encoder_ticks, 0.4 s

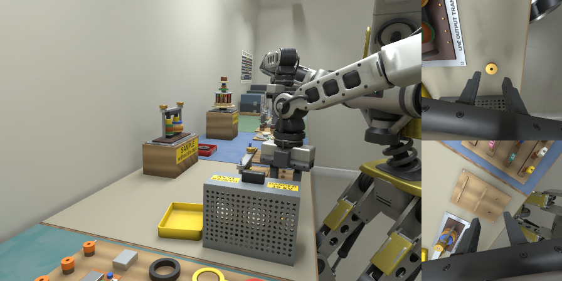R joints 119 57 -97 136 -67 91 156, 285 -181 197, 1 0 -100, -98 -21 -1, 41. L joints 111 35 -122 104 103 -67 106, 433 149 72, 0 0 -100, -69 72 0, 38. Torso joints 314. Base. Camera 739 704 335, -22 -95 -22, -98 22 2
3407,2691,942,3596,1289,3079,3828,41,3311,2441,655,3237,3217,1287,3257,38,314,0,0,2048

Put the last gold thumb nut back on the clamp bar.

3420,2688,923,3595,1291,3070,3826,41,3305,2439,653,3235,3211,1293,3259,38,315,0,0,2048
